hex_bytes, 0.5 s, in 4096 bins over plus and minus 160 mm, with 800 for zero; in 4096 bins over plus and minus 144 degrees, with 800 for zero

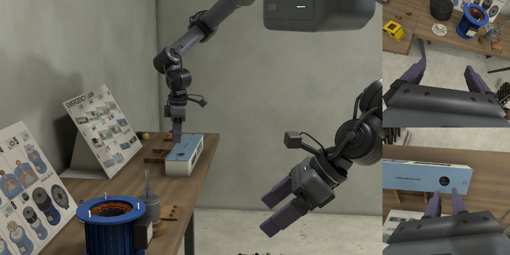R -59 440 1687, -6 100 6, 9 6 -99, 28. L 140 371 858, -70 69 19, 16 -11 98, 94. Base. Camera 1383, 0 23 97, 100 2 0

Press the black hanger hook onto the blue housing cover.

8A613F8248937C8593B35800800800800800800000800800800
